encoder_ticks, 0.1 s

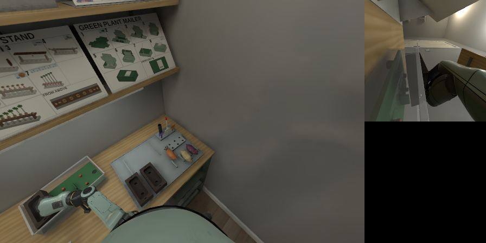R joints -44 24 48 104 -37 -163, 512 606 111, 59 67 -45, -51 74 44, 0, tips 20 46 148, 31 70 151, 7 52 143, -14 52 67. Torso joints 811. Base. Camera 108 -21 933, 68 -19 -71, -27 -96 0
1545,2325,2600,3235,1624,192,0,20,46,148,31,70,151,7,52,143,-14,52,67,811,0,0,2048

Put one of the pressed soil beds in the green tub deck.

1544,2326,2592,3253,1625,175,0,26,74,137,26,41,137,7,51,141,-13,52,67,811,0,0,2048
